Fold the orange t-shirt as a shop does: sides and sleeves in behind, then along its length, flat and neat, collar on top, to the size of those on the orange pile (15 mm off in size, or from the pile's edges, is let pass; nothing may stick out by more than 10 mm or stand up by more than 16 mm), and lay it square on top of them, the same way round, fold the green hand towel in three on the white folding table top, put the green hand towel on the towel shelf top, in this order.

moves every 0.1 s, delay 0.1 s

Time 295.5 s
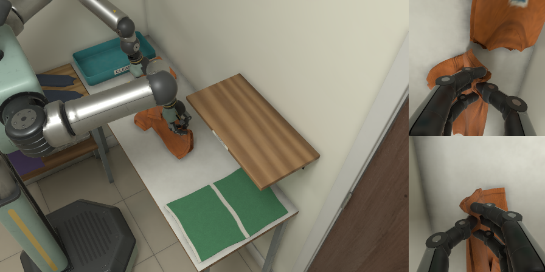C552 R484814500527596498417522448000t500492644i523500644m500510648r477498645e473700442 L444811563518598511584479550003t500507644i523504644m500487647r477498645e377699586

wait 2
R499498499 L499496499
R499497499 L499494499501500499500
R499497499 L500492499
R499497498501500499500 L500491498501500498500
R499496498 L500490498501500498500
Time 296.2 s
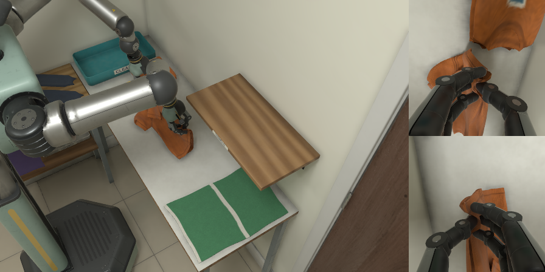C552 R484813500527596498417522448000t500492644i523500644m500510648r477498645e473699442 L444809563519598511584478550003t500507644i523504644m500487647r477498645e377698586

R499496499 L499490499501500498500
R498497499500500499500 L499491499
R498498499 L499493499501500499500
R499498499
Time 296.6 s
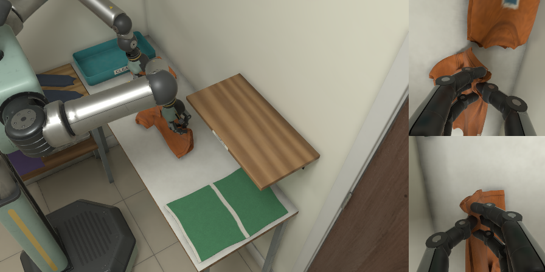C552 R484812500528596499418523448000t500492644i523500644m500510648r477498645e473699442 L444806563521597512583475550003t500507644i523504644m500487647r477498645e375696587

hold
hold
hold
R499500499 L500501500
R499501499 L501504500
